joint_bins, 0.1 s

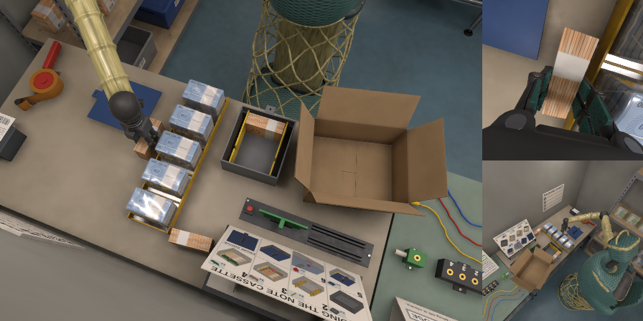R joints 94 56 64 101 87 66 -136, 730 -352 75, 1 0 -100, -1 100 0, 44. Torso joints 793. Base. Camera 1053 153 1207, -31 -14 -94, -37 93 -2

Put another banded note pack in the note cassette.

129 129 128 129 128 129 128 77 128 128 128 128
